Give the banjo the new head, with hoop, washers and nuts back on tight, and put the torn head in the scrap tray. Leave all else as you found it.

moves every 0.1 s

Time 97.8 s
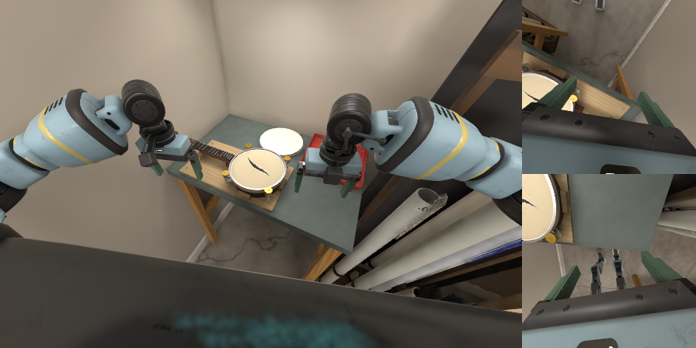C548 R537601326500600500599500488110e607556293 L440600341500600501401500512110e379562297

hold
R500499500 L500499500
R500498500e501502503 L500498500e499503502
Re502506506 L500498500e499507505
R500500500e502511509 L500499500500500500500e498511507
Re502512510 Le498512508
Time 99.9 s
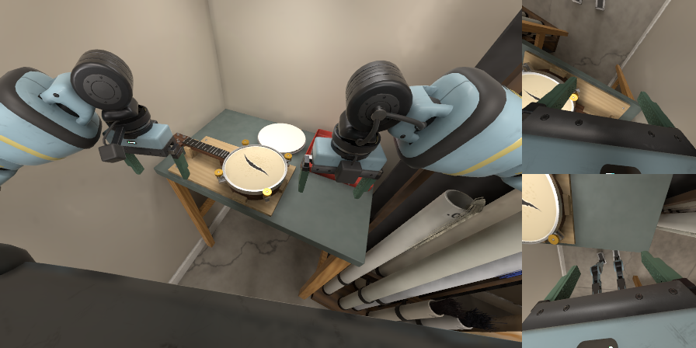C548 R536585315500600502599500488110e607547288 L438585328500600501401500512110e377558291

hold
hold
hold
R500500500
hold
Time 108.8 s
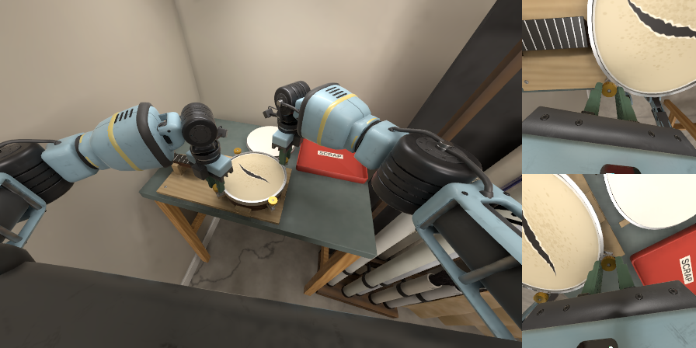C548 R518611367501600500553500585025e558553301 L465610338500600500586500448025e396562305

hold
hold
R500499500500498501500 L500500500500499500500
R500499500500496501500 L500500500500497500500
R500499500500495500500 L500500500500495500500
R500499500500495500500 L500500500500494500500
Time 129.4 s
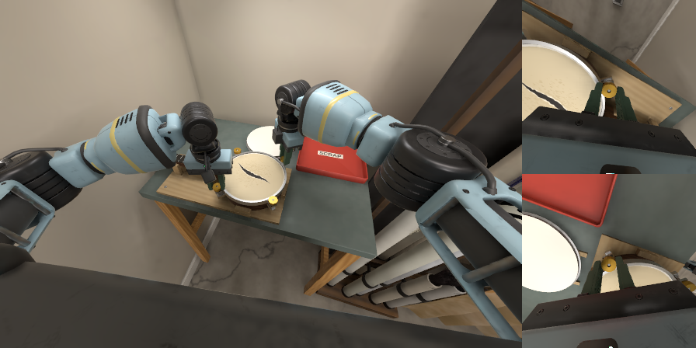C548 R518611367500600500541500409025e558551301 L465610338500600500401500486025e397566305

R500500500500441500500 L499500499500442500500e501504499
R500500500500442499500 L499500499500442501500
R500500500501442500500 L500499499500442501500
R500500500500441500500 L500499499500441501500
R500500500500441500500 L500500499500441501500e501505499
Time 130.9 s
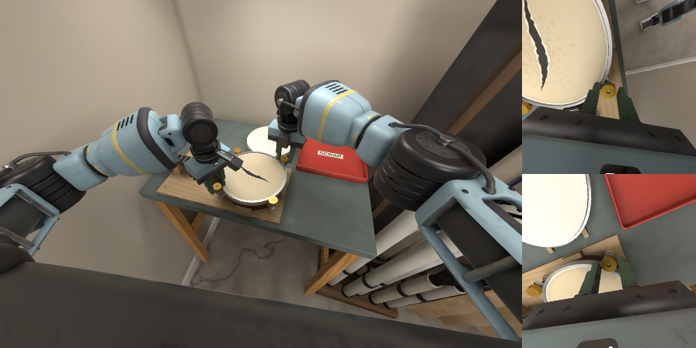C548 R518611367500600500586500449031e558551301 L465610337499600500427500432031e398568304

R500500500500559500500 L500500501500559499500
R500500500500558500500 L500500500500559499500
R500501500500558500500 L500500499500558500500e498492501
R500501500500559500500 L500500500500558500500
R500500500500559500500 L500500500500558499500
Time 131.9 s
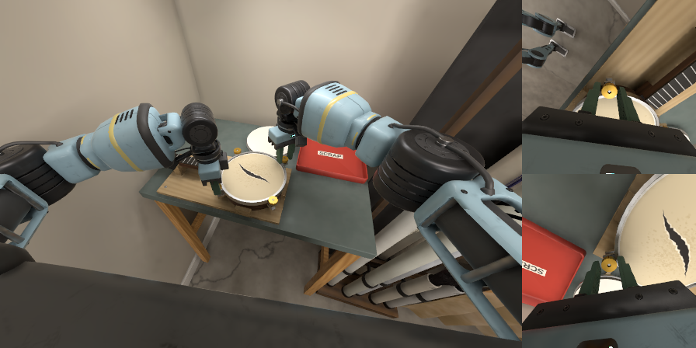C548 R518611367500600500408500461031e558551301 L465610338500600500488500599031e396563305

R500500500500559500500 L500500500499558499500
R500500500500558500500 L500499500499558499500e499493501
R500500500500558500500 L500500500500559500500
R500500500500559500500 L500500500500559500500
R500500500500559500500 L500500500500558499500
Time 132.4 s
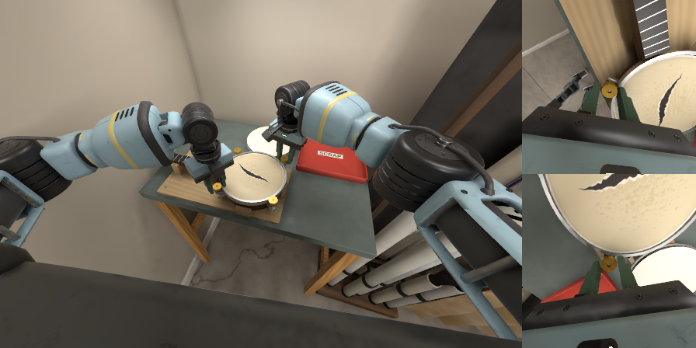C548 R518611367500600500417500556031e558552301 L466610338500600500577500564031e396560306

R500500500500558500500 L499500500500558499500
R500500500500558500500 L499500500500558500500e499494501
R500500500500559500500 L500500500500558500500
R500500500500559500500 L501500500500559499500
R500500500500558500500 L500500500500559499500
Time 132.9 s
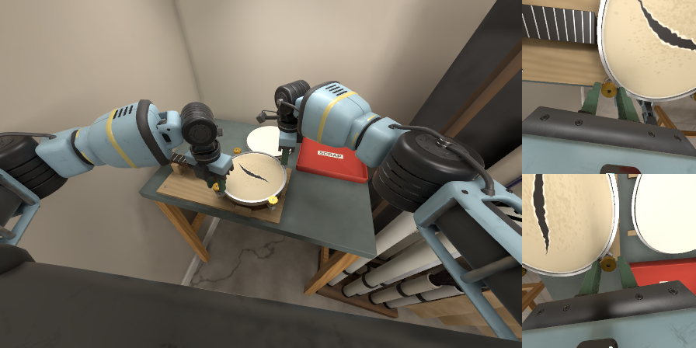C548 R518611367500600500523500597031e558552301 L465610337500600500587500451031e395558306

R500500500500550500489 L500500500500550500489
R500500500500510500500 L500500500500509500500e500497501
R500500500500466500500 L500500500500466500500
R500500500500445500500 L500500500500446500500
R500500500500441500500 L500500500500442500500
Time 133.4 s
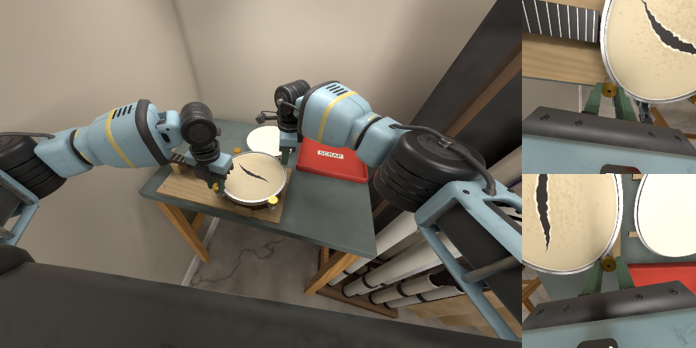C548 R517611367500600500496500600025e558552301 L465610337500600500597500476025e395558306

R500500500500441500495 L500500501500441501500e501502500
R500500500500442500500 L500500501500441501500
R500500500500442500500 L499500501500441501500
R500500500500441500500 L499500501500441501500
R500500500500441500500 L499500500500442501500e500502500
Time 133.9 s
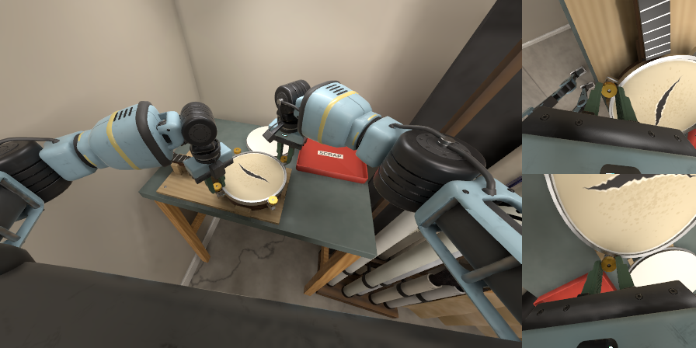C548 R517611367500600500409500542025e558551301 L466610337501600500565500576025e396561305

R500500500500442500500 L498500500500442501500
R500500500501442500500 L498500500500441501500
R500500500501442500500 L498500500500441501500
R500500500500441500500 L498500499499442501500e501502500
R500500500500441500500 L498500499499442501500
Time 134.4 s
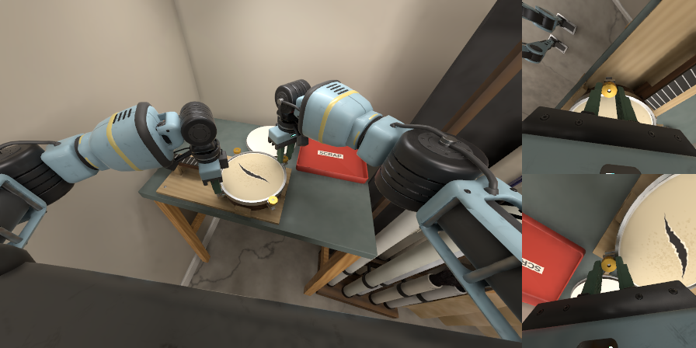C548 R517610367500600500422500438025e559551301 L466610338501600501462500592025e396562305

R500500500500442500500 L498500499499441501500
R500500500500442500500 L498500498499441501500
R500500500501441500500 L498500498499442501500
R500500500501441500500 L499500498499442501500e501503499
R500500500500442500500 L499500498499441501500
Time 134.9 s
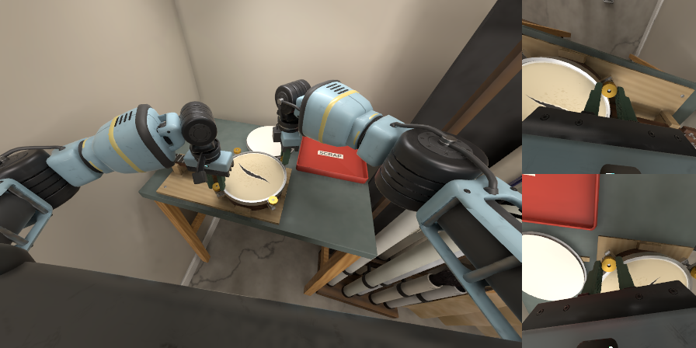C548 R517611367500600500520500402025e559551301 L466610338500600501400500507025e397565305

R500500500500442499500 L499500498499441501500
R500500500501441500500 L499500498499442501500
R500500500500441500500 L500500498500442501500e501505499
R500500500500442500500 L500500498500442501500
R500500500500441500500 L500500498499441500500
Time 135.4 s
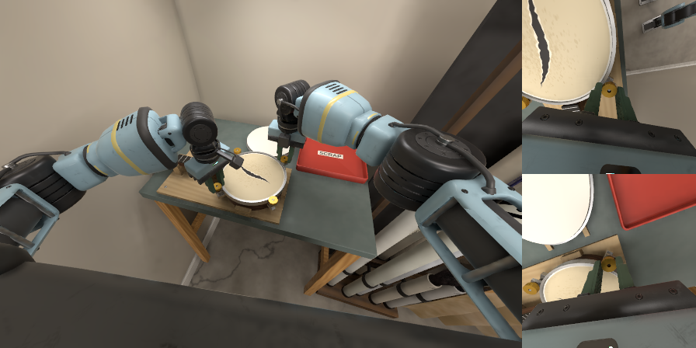C548 R518611367500600500596500473025e558551301 L465610338500600501448500414025e398569304

R500500500500441500500 L501500498499441500500e502506499
R500500500500446500500 L501500498500446500500
R500500500501466500500 L501500499500466500500
hold
R500500500500498500500
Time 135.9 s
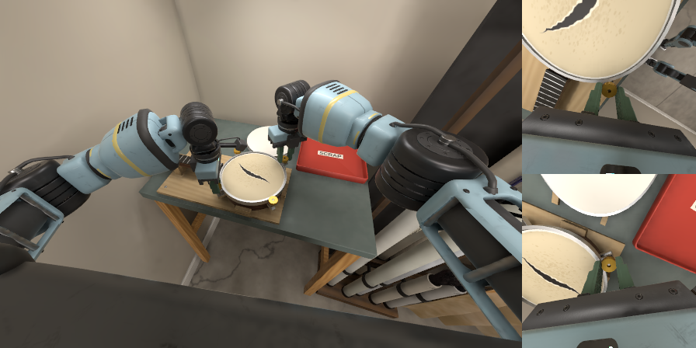C548 R518611367500600500594500535025e559551301 L465610338500600500509500400025e398571304

hold
hold
R500500500500524500510 L501500499499525500510
R500500500500547500506 L501500499499550500506
R500500500500556500500 L501500500500559499500
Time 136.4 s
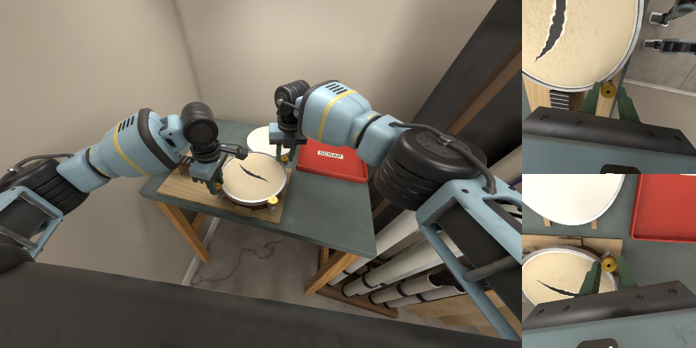C548 R518611367500600500600500502031e558551301 L465610337499600500473500404031e398570304

R500500500500556500500 L500500500500559499500e496491502
R500500500500556500500 L499500500500558500500
R500500500500557500500 L499500500500559500500
R500499501500557500500 L500499500499559499500
R500500500500557500500 L500500500499559500500e499492501
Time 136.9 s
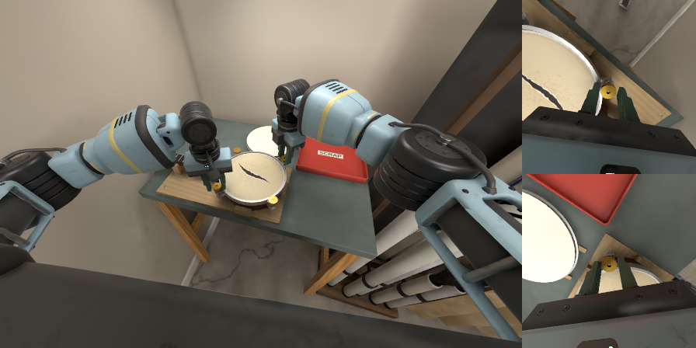C548 R517610367500600500540500409031e558551301 L465610337500600500400500492031e397566304

R500501500500557500500 L500500500500559500500
R501500500500556500500 L500500500500559499500
R500501500500556500500 L500501500500559499500
R500500501500557500500 L500500500500559500500
R500500500500557500500 L500500500500559500500e499492502
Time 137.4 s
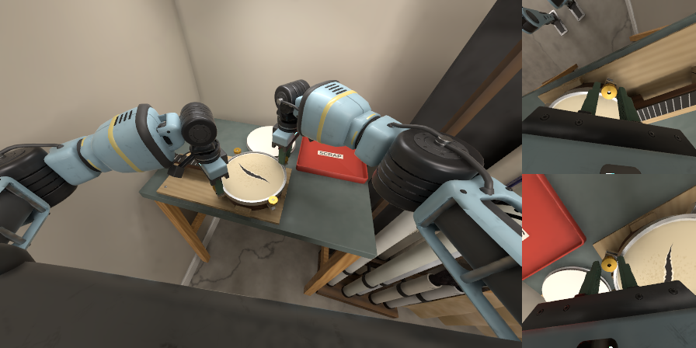C548 R518611367500600499448500414031e557551301 L465610337500600500439500579031e396564305

R500500500500557500500 L500500500500559500500
R500500500501556500500 L500500500500558500500
R500499500501556500500 L500500500499559499500
R500500500500557500500 L500500500499559500500
R500500500500557500500 L500500500500559500500e499493501
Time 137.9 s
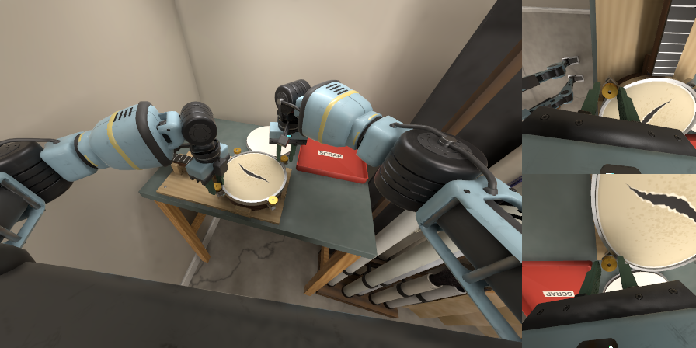C548 R518611367500600500400500504031e558551301 L465610337500600499544500590031e396561305

R500500500500556500500 L500500500500559499500
R500500500500556501500 L499499500500559499500
R499501500500557501500 L500500500500559499500
R500500500500557500500 L500500500500558500500
R500500500499557500500 L500500500500559500500e500494501
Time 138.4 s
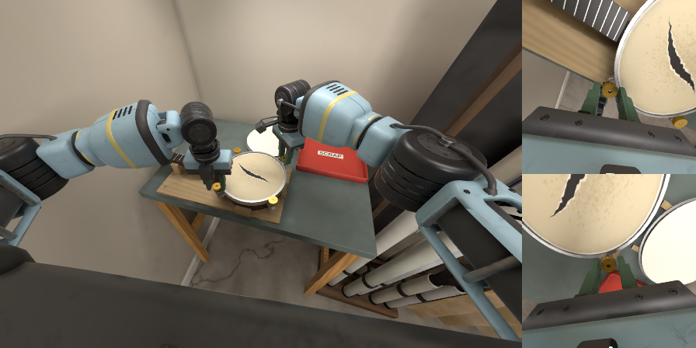C548 R518611367500600501455500589031e559551301 L465610337500600500600500501031e396559306

R500500500500549500489 L500500500500551499489
R500500499500509500500 L500500500500510500500
R500500500500467500500 L500500500500466500500
R501500500500447500500 L500500500500444500500e500502500
R500500500500443500500 L500500500500441501500
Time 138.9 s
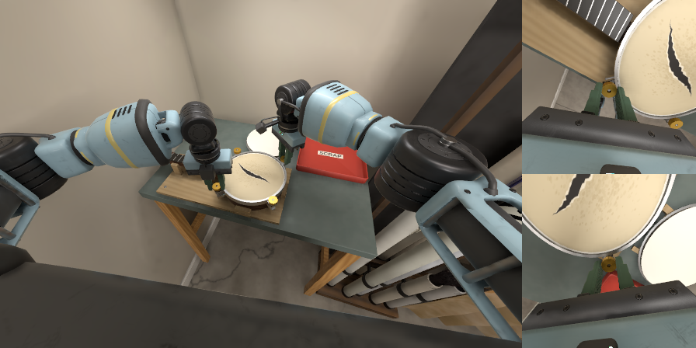C548 R517610367500600500451500587025e559551301 L466610337501600500600499506025e395558306

R500500501500443500500 L499500500500441501494
R500500500500443500500 L499500500500441501500
R500500500501443500500 L499500500500441501500
R500500500501443500500 L499500500500441501500e500502499
R500500500500444500500 L498500500500441501500
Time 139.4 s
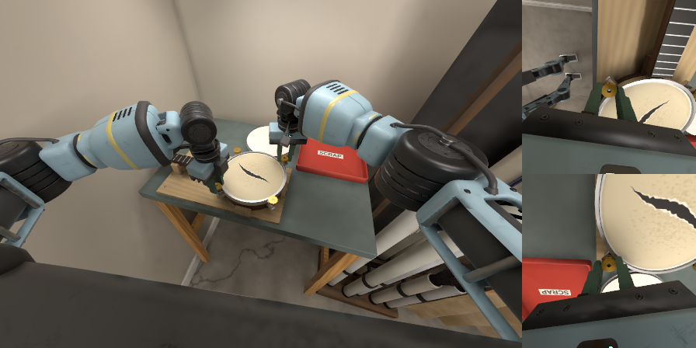C548 R517611367500600500401500488025e559551301 L466610338501600500529499596025e396561305

R500500500500444500500 L498500500500441501500
R500500500501443500500 L498500499499441501500
R500500500501443500500 L498500499499441501500e501502500
R500500500500443500500 L498500499499441501500
R500500500500443499500 L498500499499441501500
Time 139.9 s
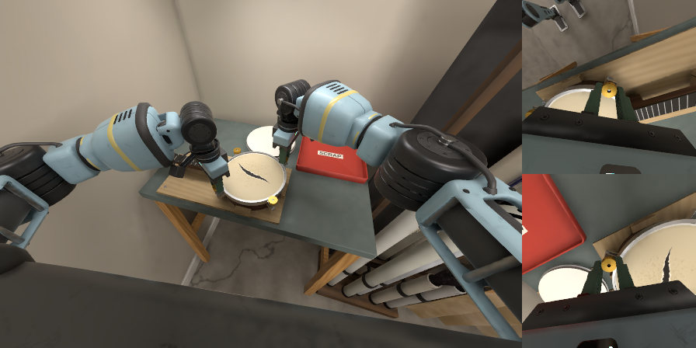C548 R517611367500600500463500407025e558551301 L466610338501600501427500569025e396563305

R500500500500443499500 L499500498499441501500
R500500500500444500500 L499500498499441501500e501504500
R500500500500444500500 L499500498499441501500
R500500500500443500500 L499500498499441501500
R500500500500443500500 L500500498500441501500
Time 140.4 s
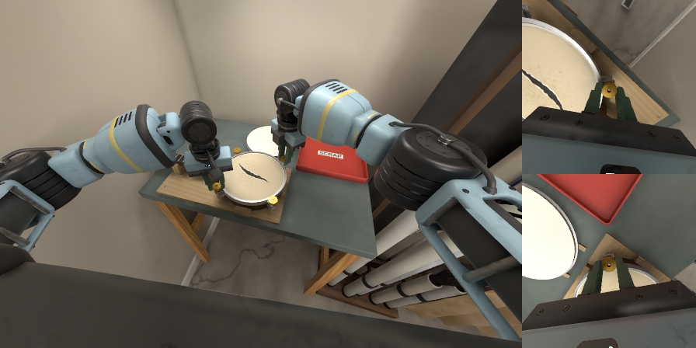C548 R517610367500600500563499422025e558551301 L465609338500600500406500465025e397566304

R500499500500443500500 L500499498500441501500e501504499
R500499500500443500500 L500499499500441500500
R500499500500443500500 L500499499500441500500
R500499500500444500500 L500499499500441500500
R500498500500448500500 L501499499500446500500e502504500
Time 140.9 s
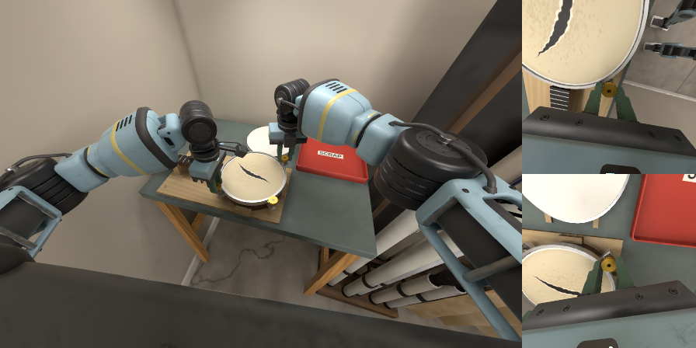C548 R518610367500600500599500517025e558550301 L465609338500600500489500401025e398570304

R500499500500467500500 L501499499500466500500
R500500500500488500500
L500500500500498500500
L500500500
hold
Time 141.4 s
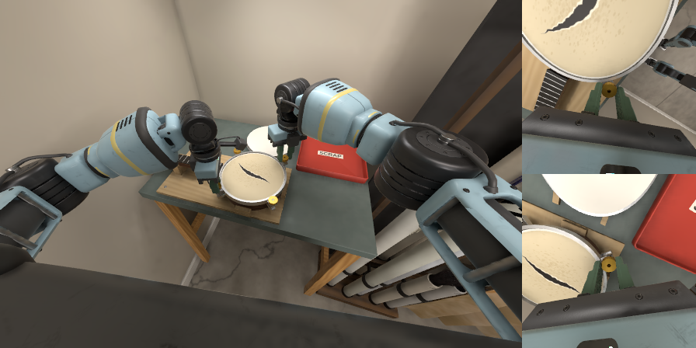C548 R518610367500600500593500536025e558550301 L465609337500600500509501400025e398570304

R500498500 L500498500
R500490500 L500490500
R501483498500503500500 L500483502500503500500
R508486491500517500500 L500487511500518500500e500476507
R515495484500533500500 L499495521499534500500e499464509
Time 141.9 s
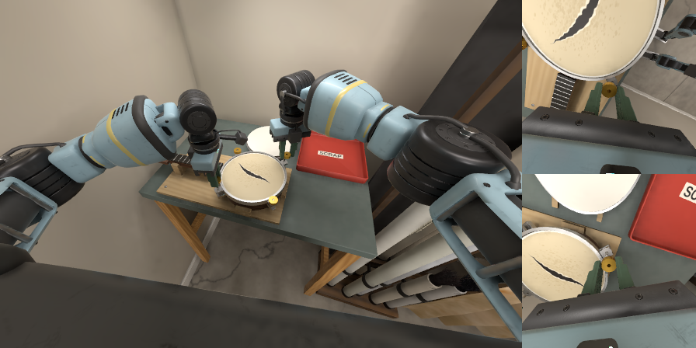C548 R520605364501600500598499519025e562548302 L465604341500600500490500400025e398565306

R520499480500541501500 L498498528499541500500e502469508
R522500476500544501500 L497499532500543499500e508483507
R524499473499545500500 L497499534500544499500e512492506
R524499472499545500500 L497499534500545500500e515495507
R524500473499544500500 L498500534501545500500e517495508
